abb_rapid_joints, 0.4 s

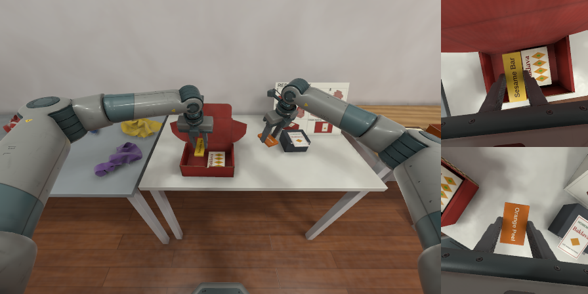R joints 76 38 -72 90 -107 87 -157, 724 -222 942, 22 10 -97, 44 -90 0, 54. L joints 88 27 -92 98 -105 83 -110, 673 94 940, 24 -1 -97, -5 -100 0, 39. Torso joints 706. Base. Head 0 43. Camera 140 0 1436, 72 0 -69, 1 -100 0
T_ROB_R: MoveAbsJ [76.2,38.0,-71.6,89.6,-106.7,86.6,-157.4], vmax, fine, tool0;
T_ROB_R: g_MoveTo 53.7;
T_ROB_L: MoveAbsJ [88.3,27.1,-91.8,98.3,-105.1,82.6,-110.2], vmax, fine, tool0;
T_ROB_L: g_MoveTo 39.4;
Set_torso [706.2];
Set_base [0.0,0.0,0.0];
Set_head [0.3,43.3];

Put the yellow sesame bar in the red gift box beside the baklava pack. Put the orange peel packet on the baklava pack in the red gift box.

T_ROB_R: g_MoveTo 50.2;
T_ROB_L: MoveAbsJ [88.2,29.1,-92.0,98.0,-105.6,82.4,-111.2], vmax, fine, tool0;
T_ROB_L: g_MoveTo 36.0;
Set_base [0.0,0.1,0.0];
